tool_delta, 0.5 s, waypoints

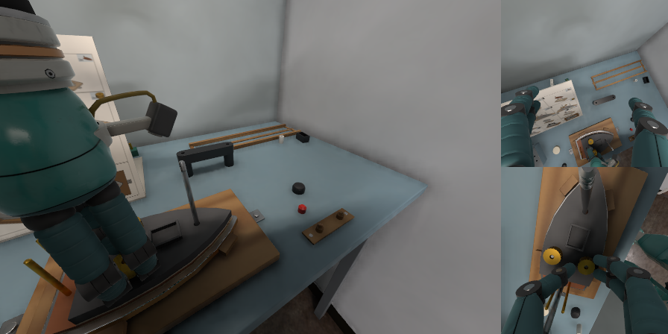R -125 157 92, 0 100 0, 77 0 -64, 25, tips 0 -22 146, 12 21 147, -12 20 146. L -241 -176 312, -1 86 51, 99 -6 13, 126, tips 0 75 145, 12 -74 147, -12 -74 147. Base. Head -8 32. Camera 225, 0 53 85, 100 0 0

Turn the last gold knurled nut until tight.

R500500500500500499490t500505500i500495500m500496500 L500500499 B500500500 E500500
